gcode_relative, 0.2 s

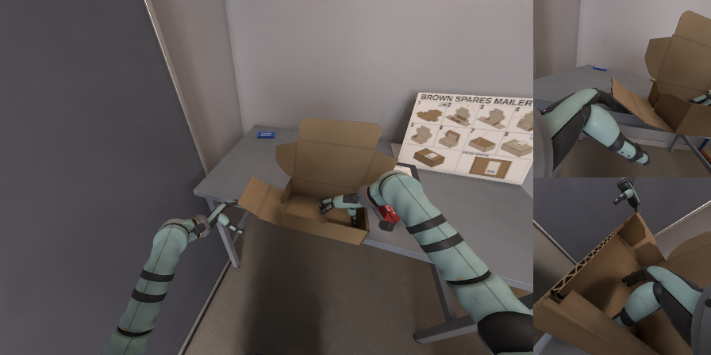R 566 -97 12, 13 -1 -99, 21 98 2, 81, tips 12 -9 104, 18 89 104, 3 91 105. L 489 197 29, 24 -85 -47, -97 -21 -11, 81, tips 13 10 103, 18 -88 104, 4 -90 105. Base. Head 14 31. Camera 179 23 497, 72 21 -66, 24 -97 -5

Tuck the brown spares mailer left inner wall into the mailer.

T1 G91 G1 X0.3 Y-0.1 Z-0.3 A0.0 B0.0 C0.0 S80.0
T1 M100 (thumb) -0.3 -1.4 -0.7
T2 G91 G1 X0.8 Y1.9 Z8.3 A0.6 B-2.1 C-7.4 S80.6
